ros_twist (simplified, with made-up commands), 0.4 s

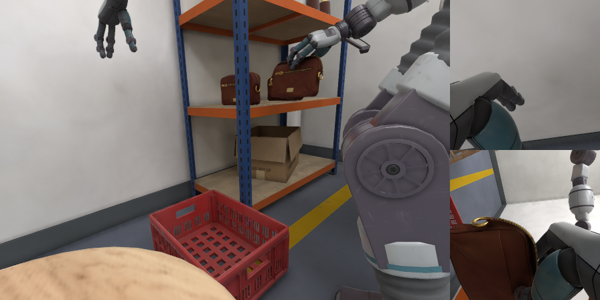R 312 -462 673, 78 -14 -61, 32 93 20, 13, tips 22 41 152, 30 75 154, 6 74 154. L 828 -84 745, 0 0 -100, -100 0 0, 119, tips 21 13 152, 30 -130 154, 6 -130 154. Camera 127 437 578, 48 -84 -25, -87 -49 -5

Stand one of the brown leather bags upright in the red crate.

right_twist: {linear: {x: -0.008, y: 0.275, z: -0.046}, angular: {x: 0.07, y: 0.07, z: 0.20}}
right_gripper: {position: 0.000}
right_thumb: {thumb_x: 0.000, thumb_y: 0.000, thumb_z: 0.000}
right_index: {index_x: 0.000, index_y: 0.000, index_z: 0.000}
right_middle: {middle_x: -0.001, middle_y: -0.003, middle_z: -0.002}
left_twist: {linear: {x: 0.000, y: 0.000, z: 0.000}, angular: {x: 0.00, y: 0.00, z: 0.00}}
left_gripper: {position: 0.119}
left_thumb: {thumb_x: 0.000, thumb_y: 0.000, thumb_z: 0.000}
left_index: {index_x: 0.000, index_y: 0.000, index_z: 0.000}
left_middle: {middle_x: 0.000, middle_y: 0.000, middle_z: 0.000}
